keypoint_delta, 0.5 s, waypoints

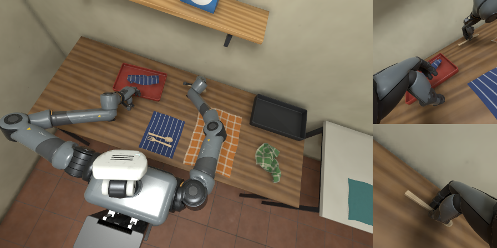R 201 1116 673, 0 100 1, 33 -1 94, 6, tips 17 33 124, 24 56 125, 6 55 125, -13 42 58. L -187 1000 493, 20 98 3, -31 9 -95, 55, tips 17 -11 124, 27 -83 125, 6 -83 125, -13 -41 67. Base. Camera 1146, 11 94 33, 99 -11 0

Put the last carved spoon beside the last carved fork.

R481454467502500506498500495t501508498i500496499m500497499r500500500 L500500500499500495501499504t500500500i500500500m500499499r500500500 B498500500
